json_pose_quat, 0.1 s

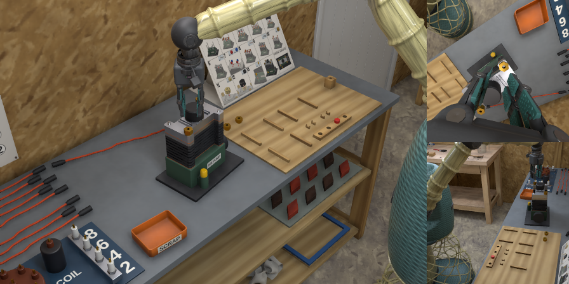R 784 93 292, 0 -1 -100, 89 45 0, 34. Camera 92 1217 1197, 38 -69 -62, -88 -48 -1
{"arm": {"position": [0.784, 0.093, 0.292], "rotation": [0.003, 0.525, 0.851, -0.004], "gripper": 0.034}}

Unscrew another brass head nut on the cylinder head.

{"arm": {"position": [0.783, 0.114, 0.281], "rotation": [-0.001, 0.572, 0.820, -0.002]}}
